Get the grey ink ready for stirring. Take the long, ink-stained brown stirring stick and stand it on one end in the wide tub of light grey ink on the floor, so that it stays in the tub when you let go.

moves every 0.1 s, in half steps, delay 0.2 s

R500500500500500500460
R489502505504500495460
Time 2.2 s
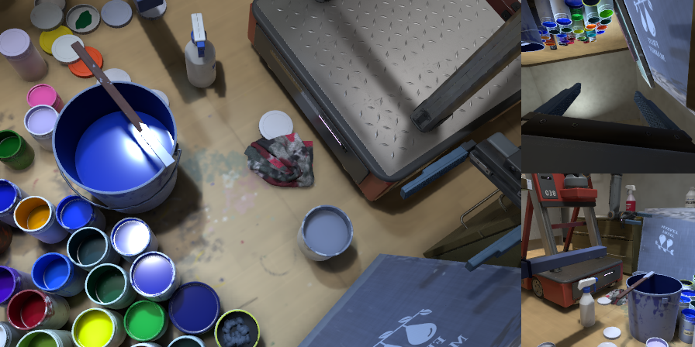C572 R578677284415507447548470418128e640566319

R472506513508502487460
R452512523512506479500
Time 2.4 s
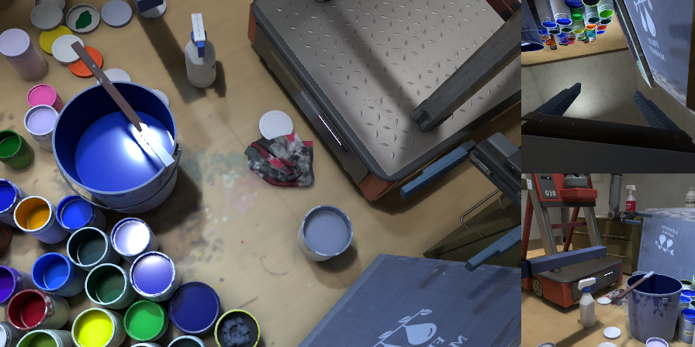C572 R578677284415509448548470417128e640566319

R430518534517512473500
R414520545518524467460
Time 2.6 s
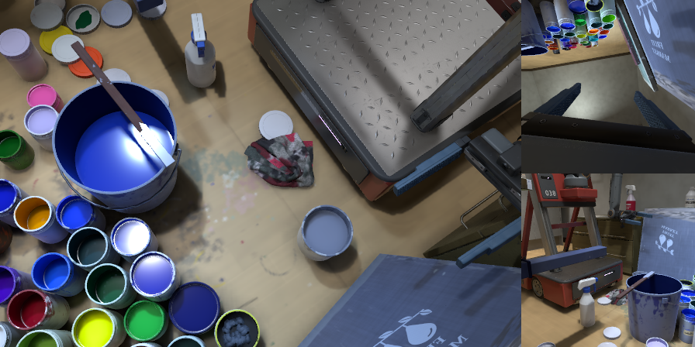C572 R573678286415517450544470415113e636561318

R406522554518536464470
R403522561515546467500
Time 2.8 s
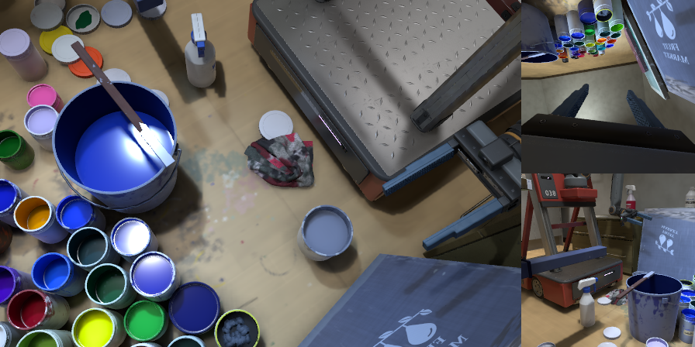C572 R563681291414530458534472410073e626554317

R406522564510556470500
R408520565508562474500
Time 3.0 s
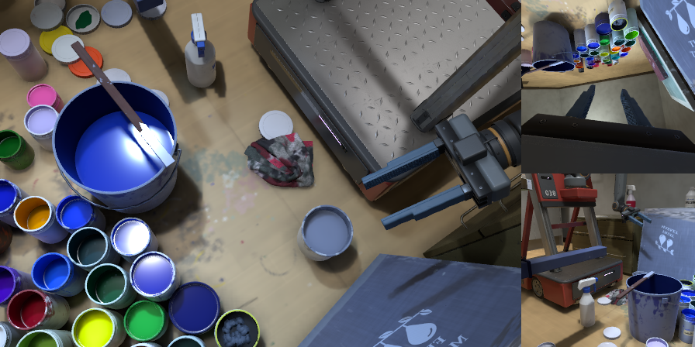C572 R553683297414543474516474405061e614547315

R413518564505564476500
R416518564503564480500
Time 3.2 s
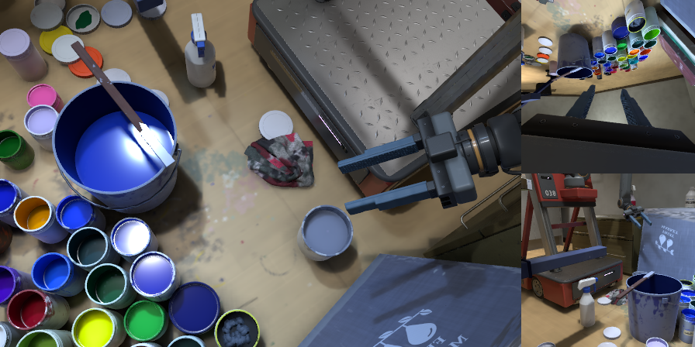C572 R543685304415552495491477403061e601543314

R414518565501566484500
R414516565500566490500
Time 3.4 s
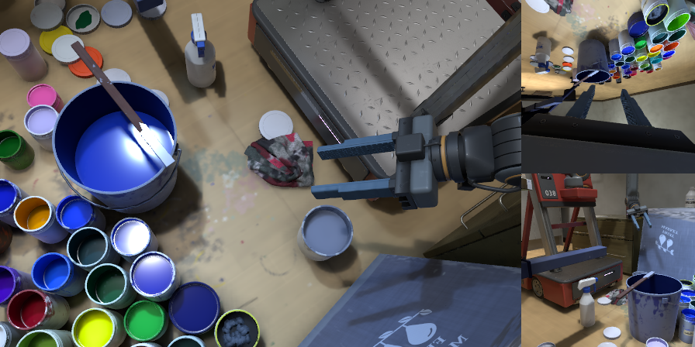C572 R533687311420558516467479408061e588541313

R415516567500566493500
R418518567502566496500
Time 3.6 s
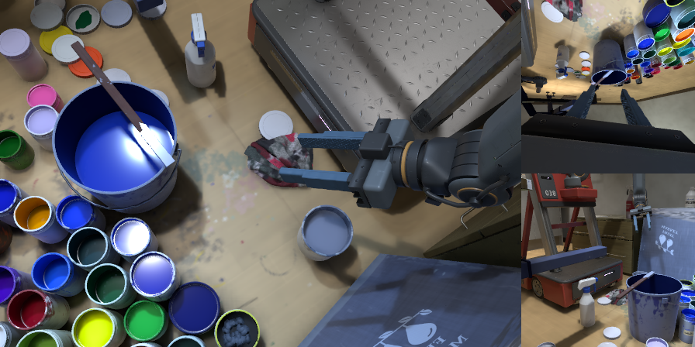C572 R524689318429562534444481419061e575541313

R420518566502566496500
R420516564502566496500
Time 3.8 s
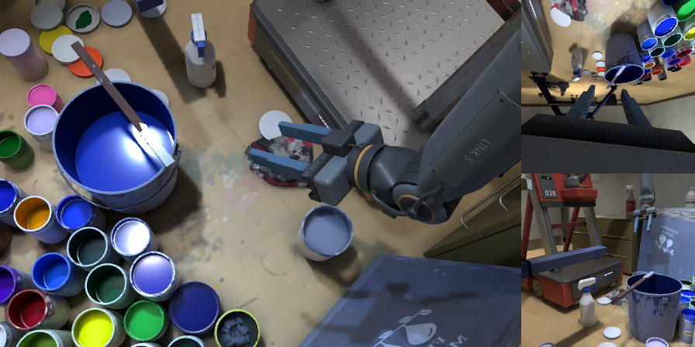C572 R514691325441563551426483435061e562544313

R422516562502566499500
R426518562502566499500
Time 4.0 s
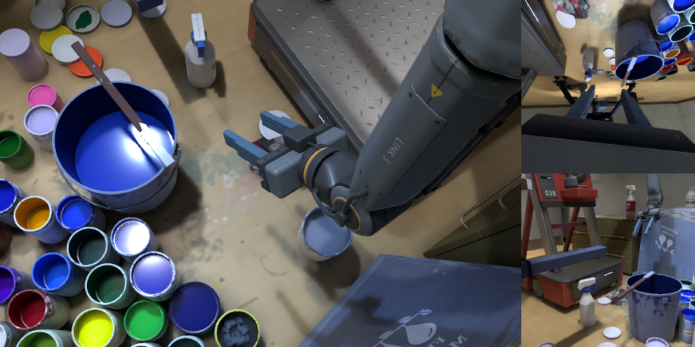C572 R506693332457564564412485456061e548547316

R428518560500566497500
R428518558500566497500
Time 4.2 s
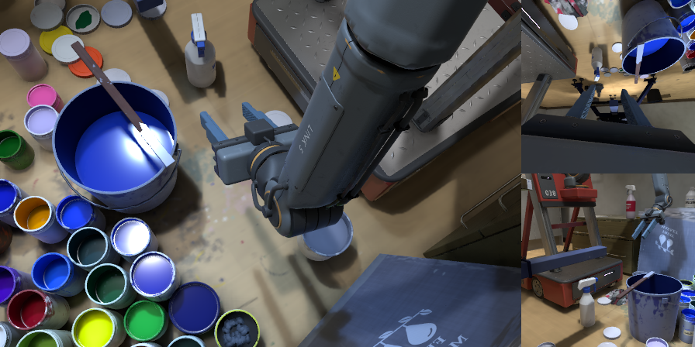C572 R497695339475564573403486479061e535551319

R430518554500566497500
R433520551498564497500
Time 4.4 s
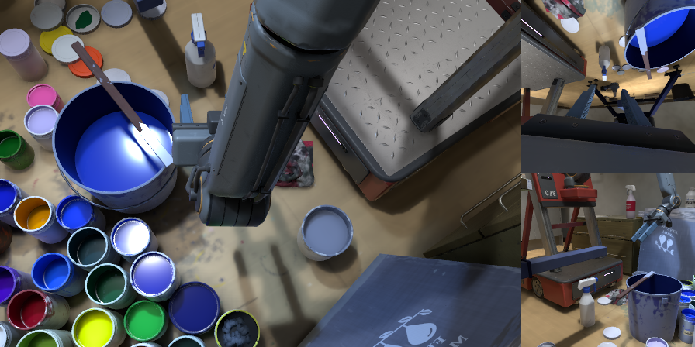C572 R489697345495564577401487504061e522556325

R435520550498564497500
R435520547499566498500
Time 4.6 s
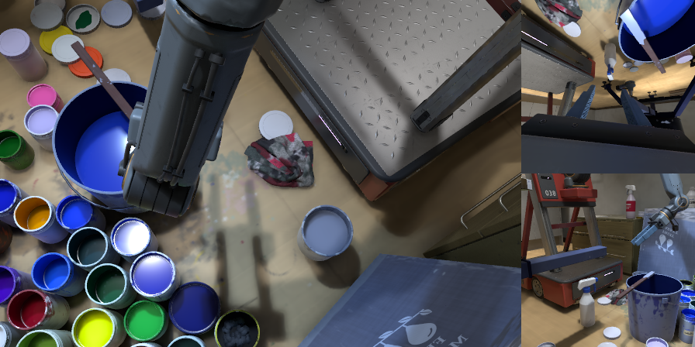C572 R482699351515565575405489529061e510561333

R436520544499566498500
R439520542497564500500
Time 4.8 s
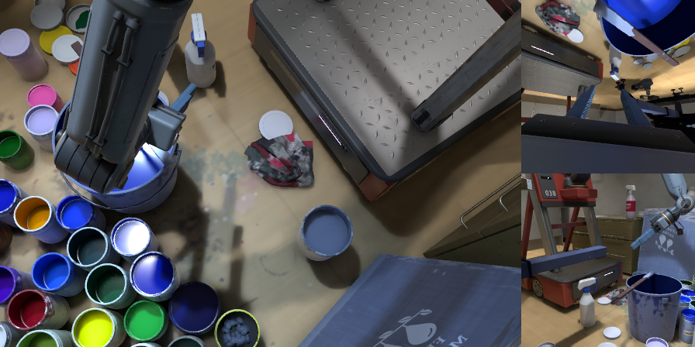C572 R475701356534565568415490551061e500568341

R441520538497564500500
R443520537497566500500
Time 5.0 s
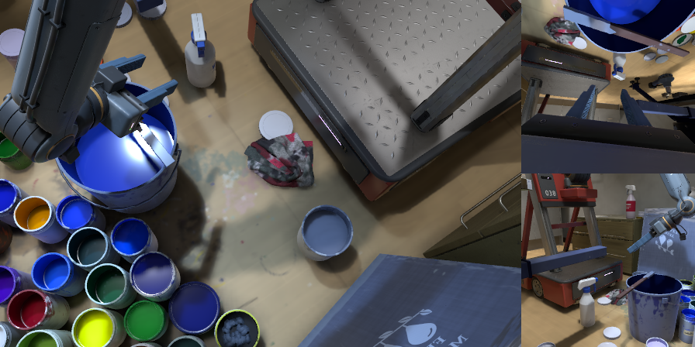C572 R468703360550565557430491571061e492575351

R443522534497566500500
R445522533497566500500
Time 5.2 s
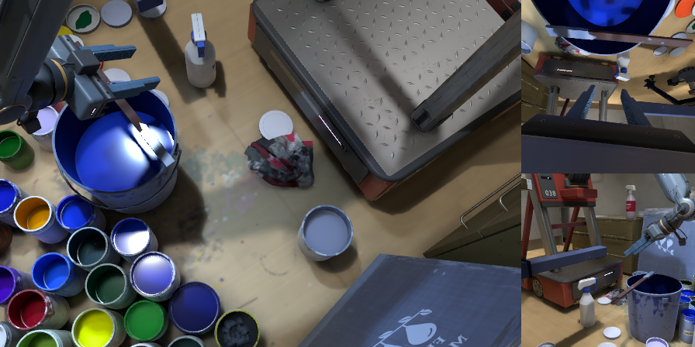C572 R462705364563565543449492586061e485582360

R447522529496566501500
R447520526496566501500
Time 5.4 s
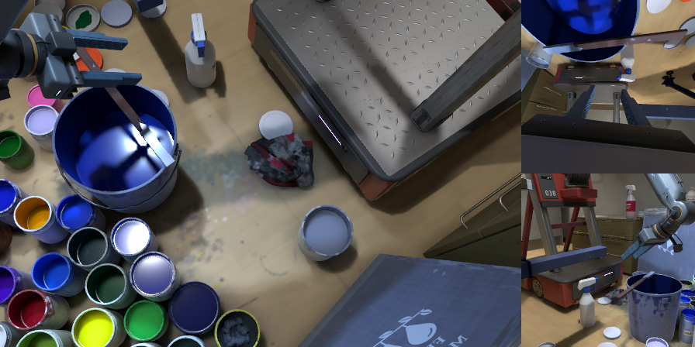C572 R456708368571565525472493596061e480590370

R451520524497566502500
R454522521497568502500
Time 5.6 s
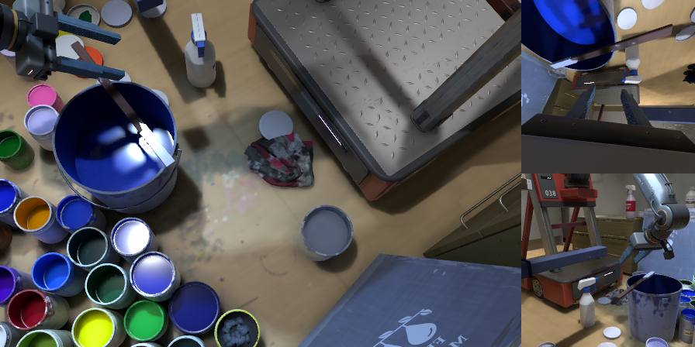C572 R450710371575566506496495600061e478596380

R455520520497568502500
R455522520497568502500
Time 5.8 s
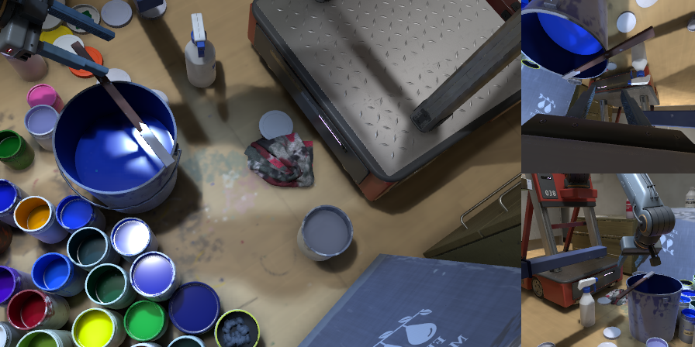C572 R445712373574566487521496598061e476601389

R459520518498566504500
R461522518498562504500
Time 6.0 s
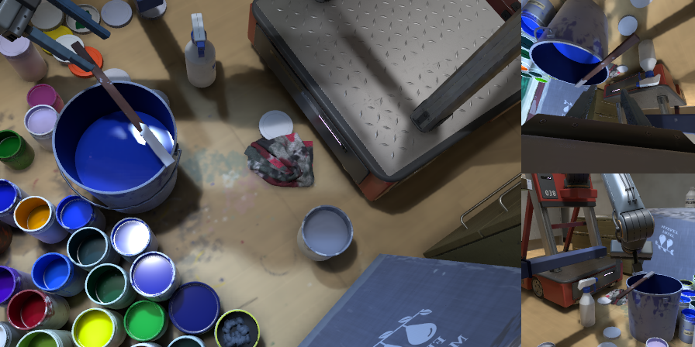C572 R440714375568566468545497589061e476603398

R464522519498552504500
R476526518501538504500
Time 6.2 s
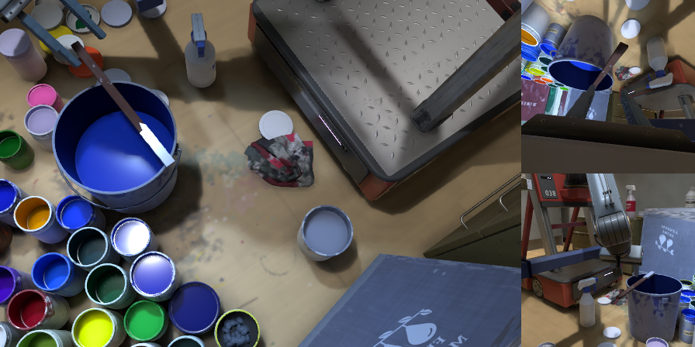C572 R436716377557567453565499576061e476602405

R487528517502522503500
R495522514501510502500
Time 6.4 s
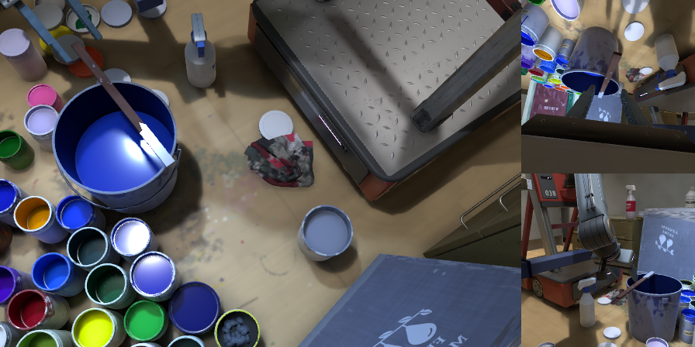C572 R433719379549567445575499566061e477601410

R499512508
R498502501
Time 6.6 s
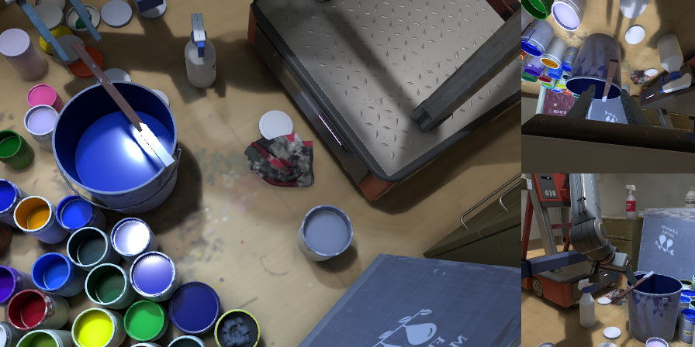C572 R433722381546568443578499563061e477603412

hold
hold
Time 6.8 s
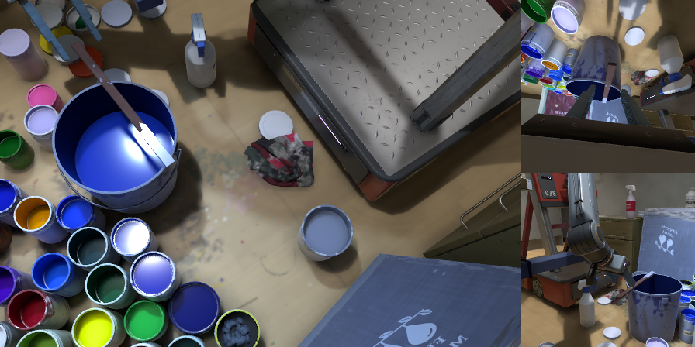C572 R432722381546568443578500562061e477603412

R503508498
R505522496
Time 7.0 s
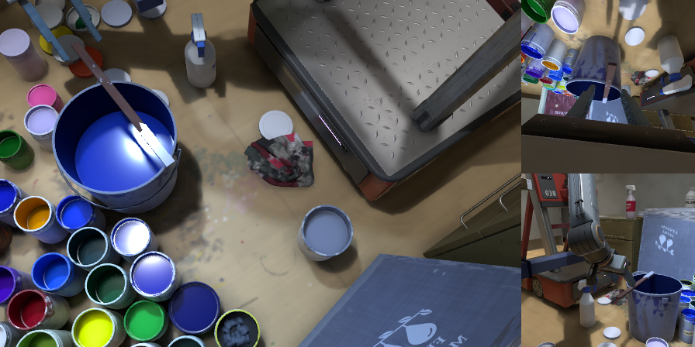C572 R432722381546568443578500562061e477603412

R510538493
R513550491501498502500
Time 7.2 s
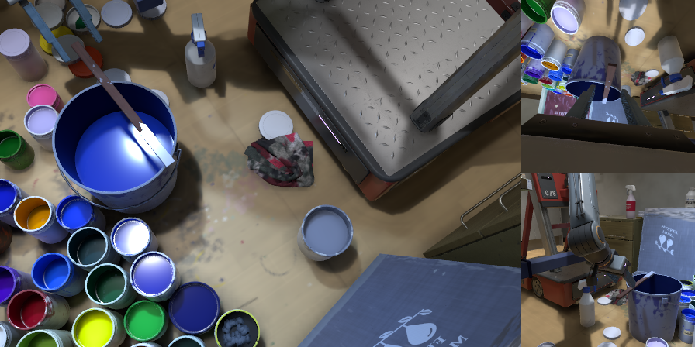C572 R433724381546568443578500562061e477604411

R512550489
R508544491
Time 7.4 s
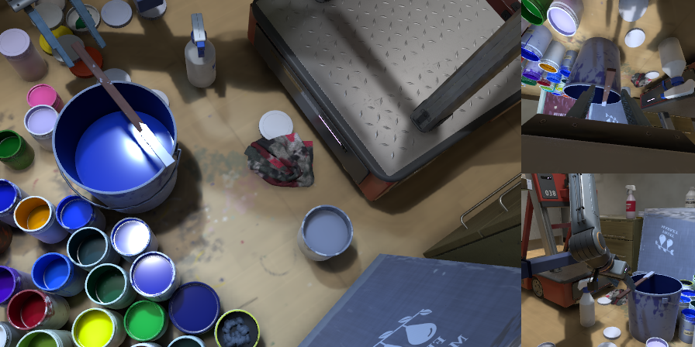C572 R434730380546568443578500563061e477608411

R505534494
R505526494
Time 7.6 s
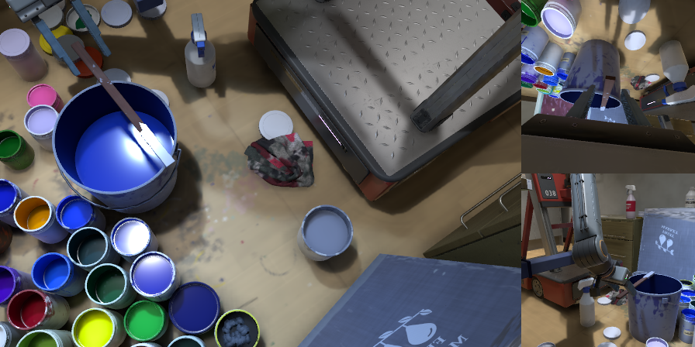C572 R435734379546568444578500563061e477612410

R504514495
hold
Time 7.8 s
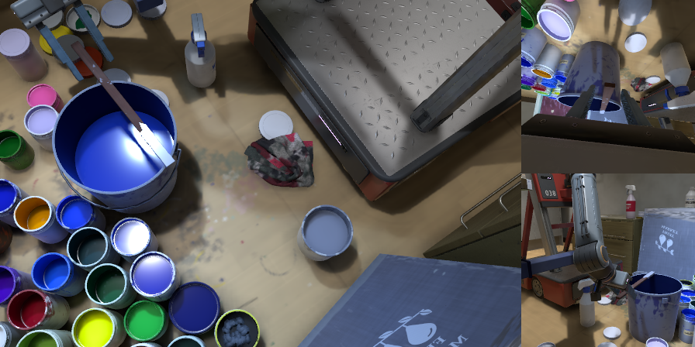C572 R436737378546568444578500563061e477614410

hold
R500500500498500501460
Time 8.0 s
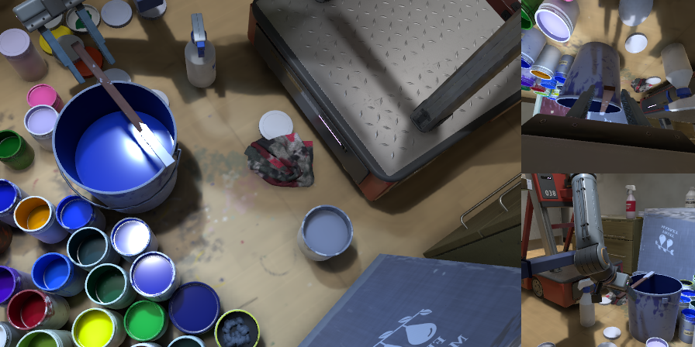C572 R436738378546568444578500563061e477614410

R500500500498500501460
R500500500500500500460
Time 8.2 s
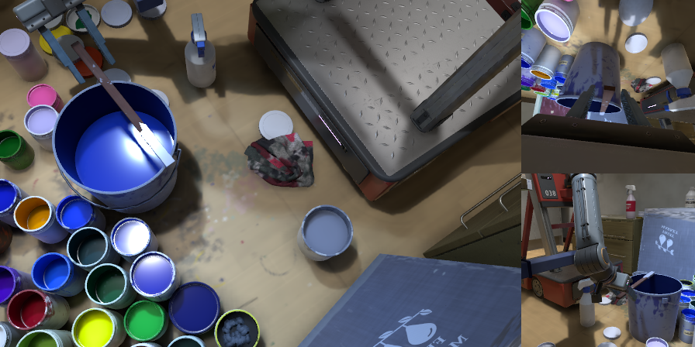C572 R436738378546568443578500563061e477614410

hold
R500500500500500500460
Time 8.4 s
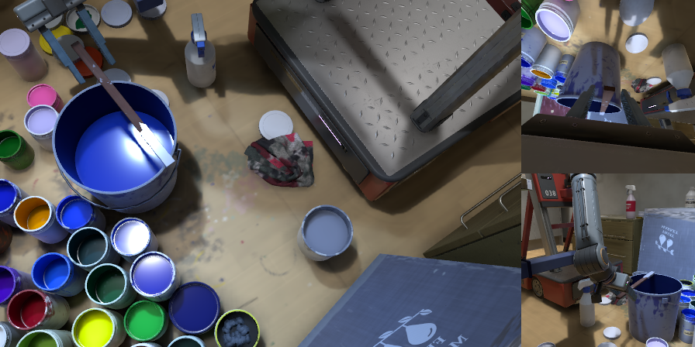C572 R436738378546568443578501563044e477614410

R500500500500500500477
hold
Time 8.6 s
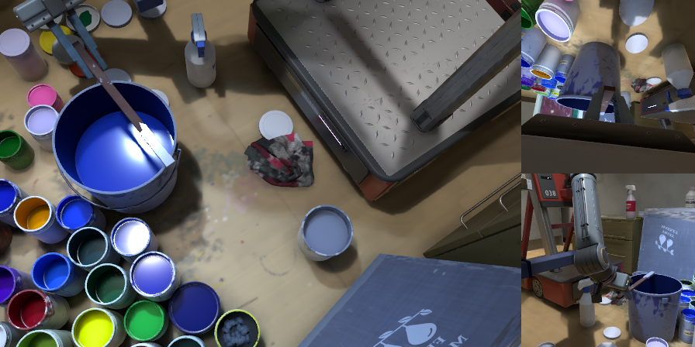C572 R436738378546568443578501563021e477614410

hold
hold
hold
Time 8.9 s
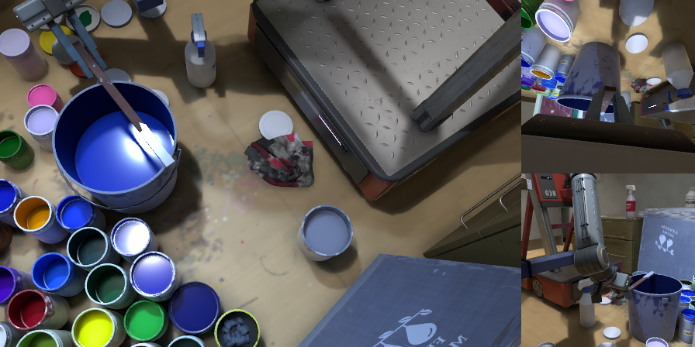C572 R436738378546568443578500563020e477615410

hold
R499488498
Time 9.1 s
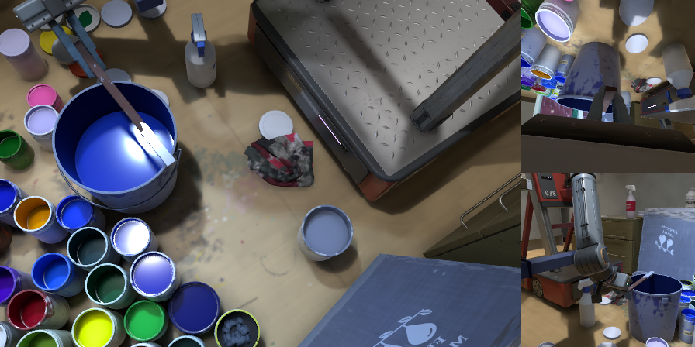C572 R436738378546568443578500563017e477614410

R498470494
R496460481495494506500
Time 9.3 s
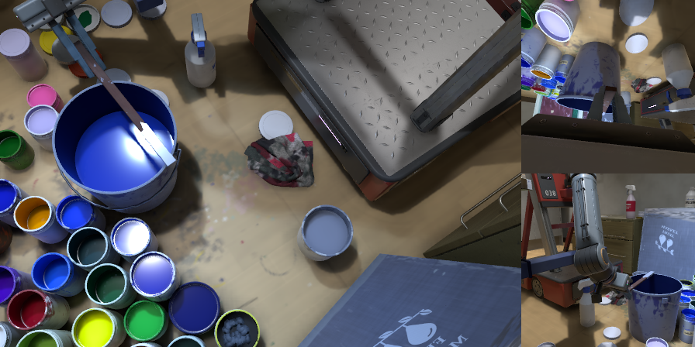C572 R436737377546568443578501563017e477614410

R495458466488488514500
R495462456484482519500
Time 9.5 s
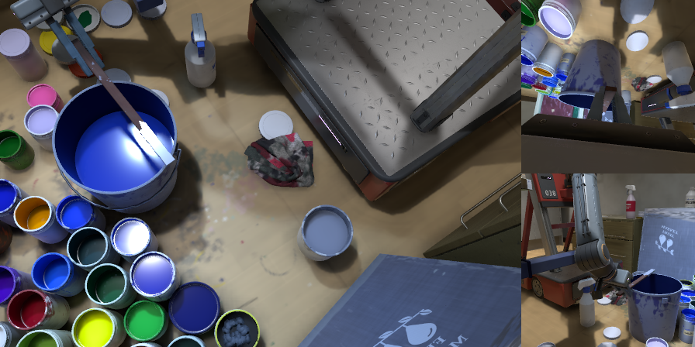C572 R435733376545569443577503564017e477609409

R496466451484480522500
R501470447482478523500
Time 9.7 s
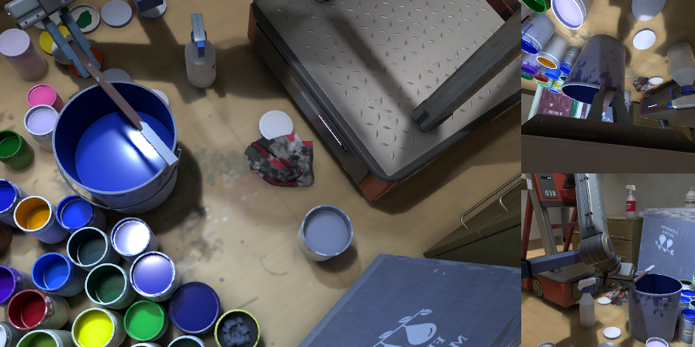C572 R435729371544569442572512569017e476604407

R505470446481478524500
R511470445482478526500
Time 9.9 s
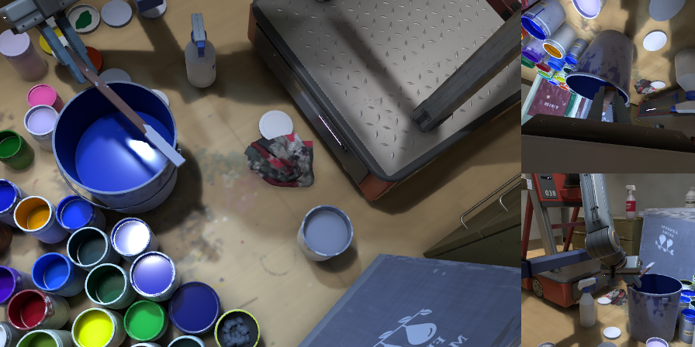C572 R435726365543569441564522573017e476600403

R519470441482480526500
R526470441482480526500
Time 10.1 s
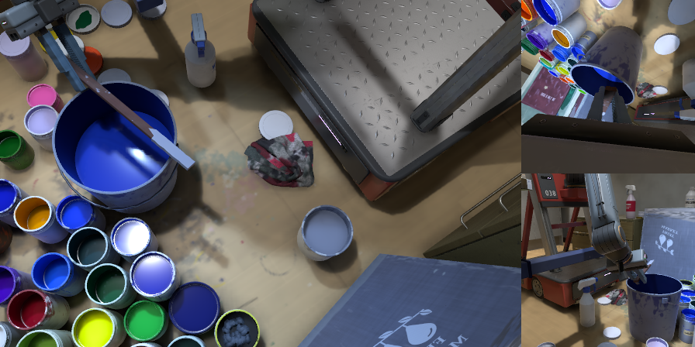C572 R436723359541569440555534576017e476595401

R532470442483478525500
R537468443483478525500
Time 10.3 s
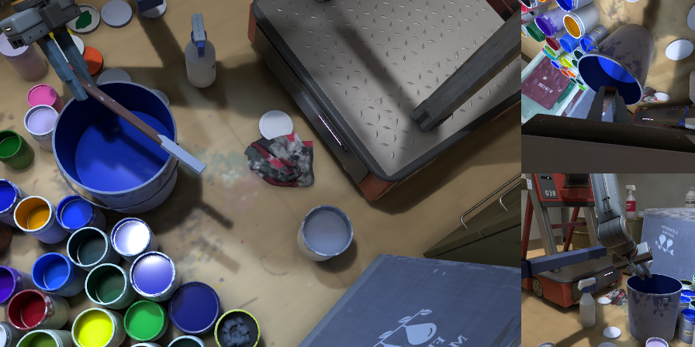C572 R439720353539568438546544577017e477589397

R545468442485478526500
R549468442485478526500
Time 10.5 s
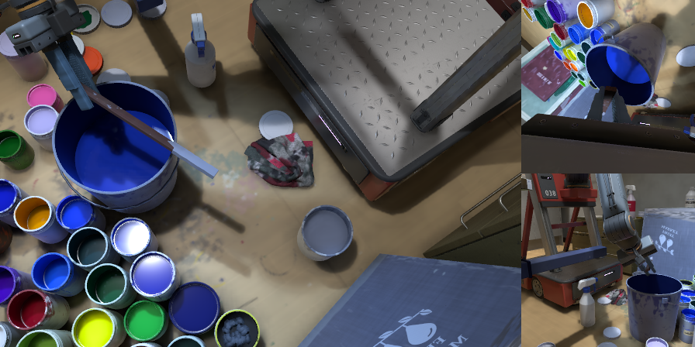C572 R443716347538568438534552578017e478583394

R553468441485478526500
R560468443485478526500
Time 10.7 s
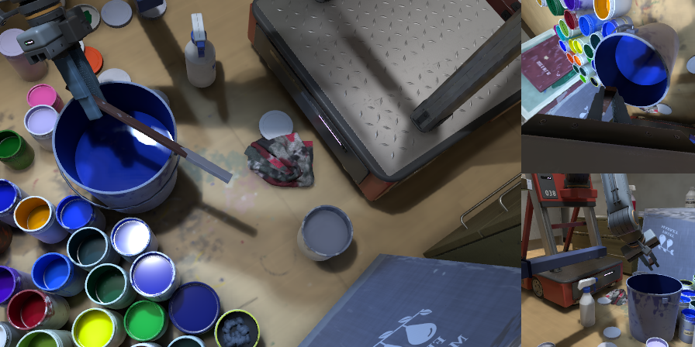C572 R448713340536569437522560577017e480576390

R563468444485478526500
R569470445485478526500
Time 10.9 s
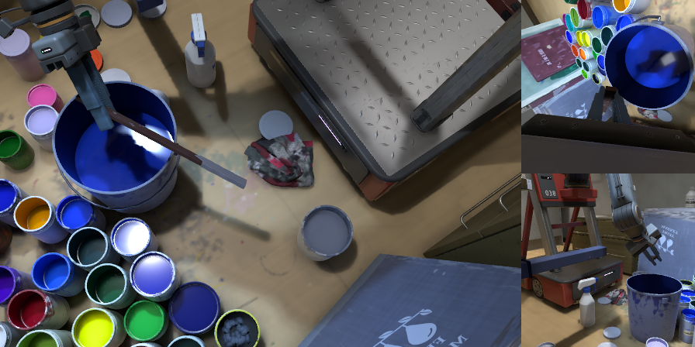C572 R454710334534569436510566575017e483569386

R573472447486478525500
R575472447487478527500
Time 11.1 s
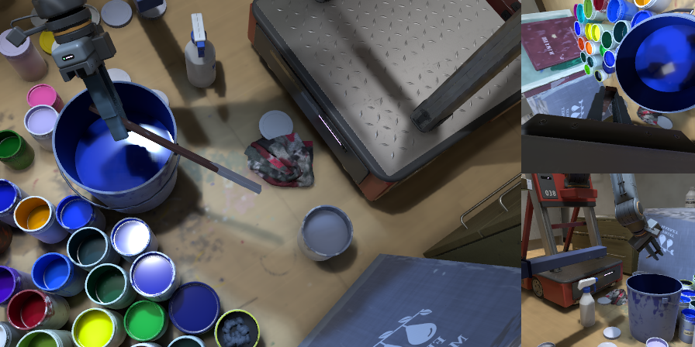C572 R462706328532568434497570571017e486563382

R577472449487478527500
R581474451487478527500
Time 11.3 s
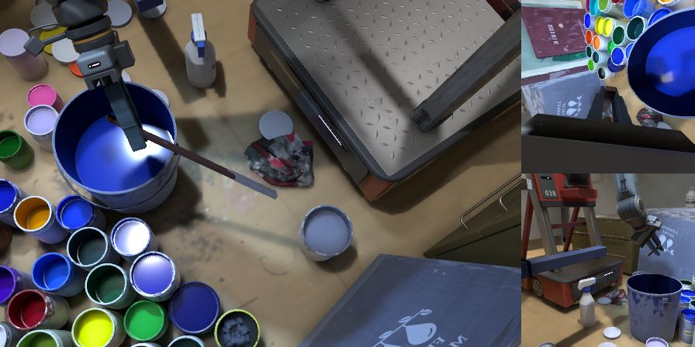C572 R470704322530568434484572567017e489558378

R583476454487478527500
R584478459487478527500
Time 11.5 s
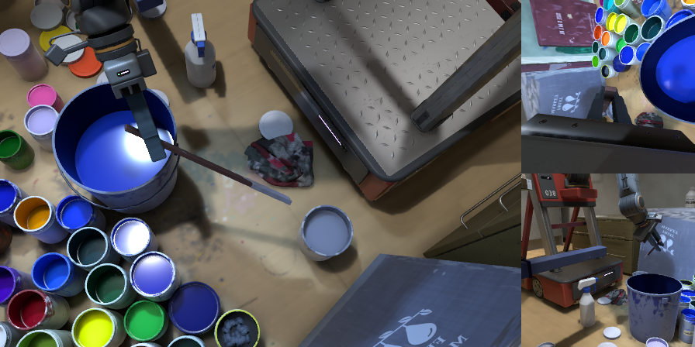C572 R478701317529569433471573562017e493553374

R585480460488476528500
R585482460488476528500
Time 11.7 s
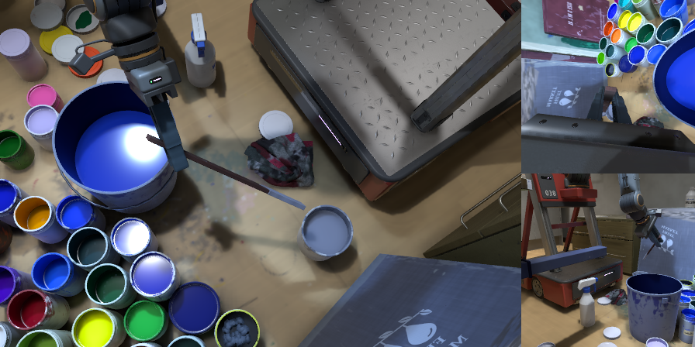C572 R487698312527568432458572556017e497549370

R584486463488478528500
R584490469488478528500
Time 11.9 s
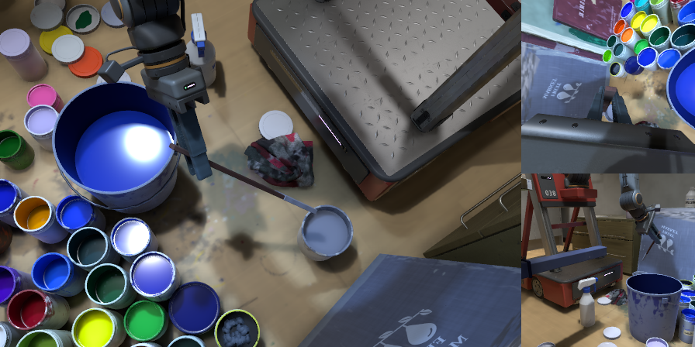C572 R497697308525569432446569549017e501545366

R585492470488478528500
R578498475490480527500
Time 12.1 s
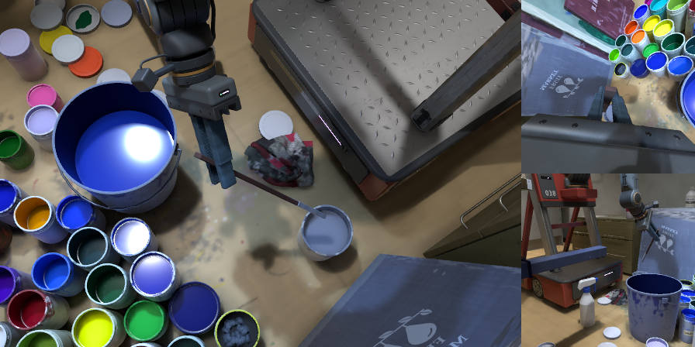C572 R506696304523568431435564541017e504543361

R567510480492482523500
R548520485495486516500
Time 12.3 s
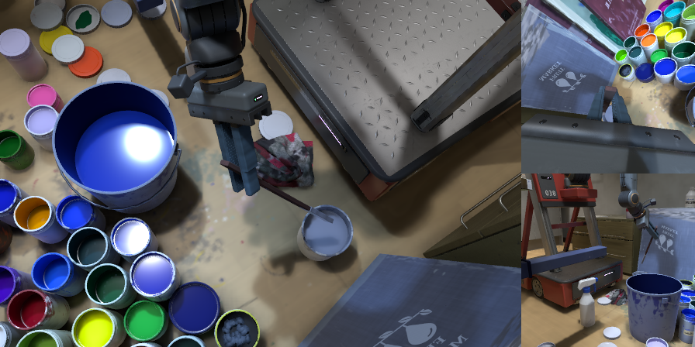C572 R515695301521568430426558534017e508542356

R529528489497492510500
R514522495
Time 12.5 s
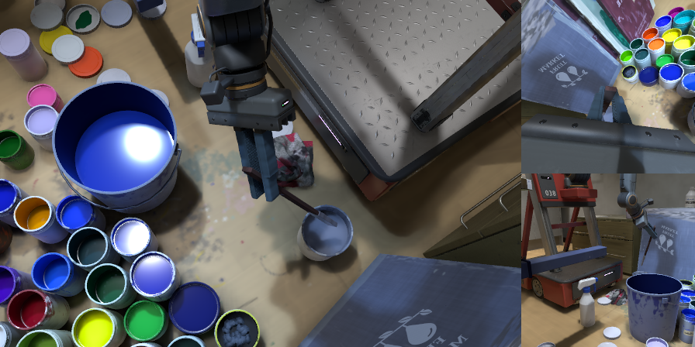C572 R520697300520568430420553529017e509543352

R504510499
hold
